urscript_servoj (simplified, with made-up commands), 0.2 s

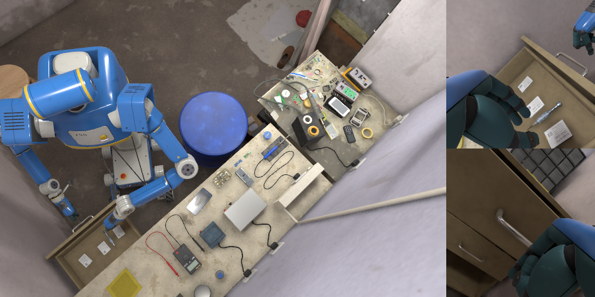R joints -19 40 -29 93 62 0 -34, 375 -256 22, 32 13 -94, 87 36 34, 0, tips 21 44 80, 18 47 124, 6 44 75. L joints 42 38 -68 106 41 -49 18, 464 -16 185, 1 0 -100, -53 85 0, 21, tips 15 -29 125, 21 -65 125, 4 -65 125. Torso joints 679. Base. Camera 648 387 1840, -27 11 -96, 18 98 6
right: servoj([-0.3394, 0.6988, -0.5061, 1.6215, 1.0781, -0.0028, -0.5967])
right: rq_move(255)
right: set_thumb([0.021, 0.044, 0.080])
right: set_index([0.018, 0.047, 0.124])
right: set_middle([0.006, 0.044, 0.075])
left: servoj([0.7313, 0.6653, -1.1934, 1.8440, 0.7121, -0.8508, 0.3179])
left: rq_move(199)
left: set_thumb([0.015, -0.029, 0.125])
left: set_index([0.021, -0.065, 0.125])
left: set_middle([0.004, -0.065, 0.125])
set_torso([0.679])
set_base([0.000, 0.000, 0.0000])

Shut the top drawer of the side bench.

right: servoj([-0.3385, 0.6986, -0.5058, 1.6203, 1.0783, -0.0038, -0.5966])
right: set_index([0.017, 0.048, 0.125])
left: servoj([0.7233, 0.6841, -1.1926, 1.8667, 0.7145, -0.8540, 0.3187])
left: set_thumb([0.015, -0.029, 0.124])
